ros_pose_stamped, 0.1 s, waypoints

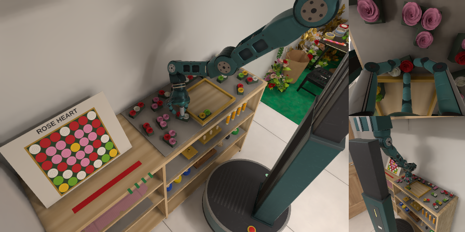R 474 19 807, -1 0 -100, 63 -77 0, 36, tips 0 -26 152, 23 13 153, -23 13 153. Base. Camera 129 765 1731, 29 -58 -76, -89 -45 0
pose: {position: {x: 0.4741, y: 0.0192, z: 0.8074}, orientation: {x: -0.942, y: -0.336, z: 0.003, w: 0.000}}
gripper: {position: 0.0356}
thumb: {thumb_x: 0.0000, thumb_y: -0.0257, thumb_z: 0.1520}
index: {index_x: 0.0230, index_y: 0.0133, index_z: 0.1528}
middle: {middle_x: -0.0226, middle_y: 0.0130, middle_z: 0.1525}
base: {forward: 0.0000, left: 0.0000, turn_left: 0.000}

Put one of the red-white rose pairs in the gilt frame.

pose: {position: {x: 0.4738, y: 0.0185, z: 0.8061}, orientation: {x: -0.942, y: -0.336, z: 0.002, w: 0.000}}
gripper: {position: 0.0345}
thumb: {thumb_x: 0.0000, thumb_y: -0.0237, thumb_z: 0.1525}
index: {index_x: 0.0206, index_y: 0.0120, index_z: 0.1528}
middle: {middle_x: -0.0205, middle_y: 0.0117, middle_z: 0.1526}
base: {forward: -0.0001, left: 0.0000, turn_left: 0.000}
